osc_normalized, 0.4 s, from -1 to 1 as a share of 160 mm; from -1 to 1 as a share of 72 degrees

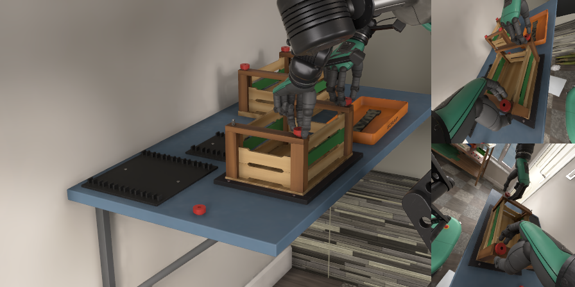R 353 -130 159, -3 -1 -100, 23 97 -1, 36, tips 15 21 124, 24 72 125, 6 72 125, -10 40 66, -21 39 59. L 352 120 158, 0 1 -100, -70 71 1, 36, tips 15 -21 124, 24 -72 125, 6 -72 125, -10 -41 66, -21 -39 59. Base. Camera -285 1435 667, 51 -79 -35, -84 -54 -3

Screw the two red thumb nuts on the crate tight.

[-0.001, -0.003, 0.002, 0.015, 0.006, 0.558, 0.24, 0.000, 0.000, 0.000, 0.000, 0.000, 0.000, 0.000, 0.000, 0.000, 0.000, 0.000, 0.000, 0.000, 0.000, 0.000, 0.001, 0.002, -0.002, -0.005, -0.007, 0.568, 0.25, 0.000, 0.000, 0.000, 0.000, 0.000, 0.000, 0.000, 0.000, 0.000, 0.000, 0.000, 0.000, 0.000, 0.000, 0.000, 0.000, 0.000, 0.000]
